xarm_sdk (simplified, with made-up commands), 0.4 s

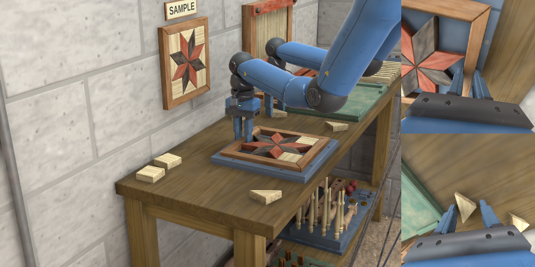R 557 -298 25, 0 0 -100, 32 95 0, 53. L 525 16 38, -1 0 -100, 100 0 -1, 24. Base. Camera -103 1246 580, 50 -79 -36, -85 -52 -4
right.set_servo_cartesian([557.2, -298.1, 25.2, -180.0, 0.1, 161.4])
right.set_gripper_position(483)
left.set_servo_cartesian([525.5, 15.9, 37.6, -179.7, 0.1, 89.8])
left.set_gripper_position(214)
base.move(0.0, 0.0, 0.0)

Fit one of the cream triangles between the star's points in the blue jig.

right.set_servo_cartesian([556.8, -298.1, 25.5, -180.0, 0.2, 161.4])
right.set_gripper_position(320)
left.set_servo_cartesian([525.8, 16.8, 37.2, -179.7, 0.1, 89.8])
left.set_gripper_position(467)
